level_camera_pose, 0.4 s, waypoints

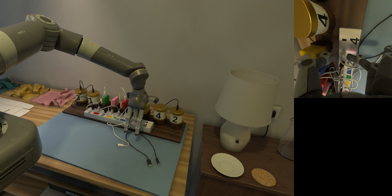R -17 541 846, 6 98 21, -34 22 -92, 20, tips 0 -23 158, 30 121 160, 0 20 159, -30 120 161. Base. Camera 627, 2 45 89, 100 -4 0
R496635462506598521466522408020t500500500i500500500m500500500r500500500 B500500500

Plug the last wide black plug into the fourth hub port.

R501629459506598521466522408022t500499501i500504497m500502501r500505496
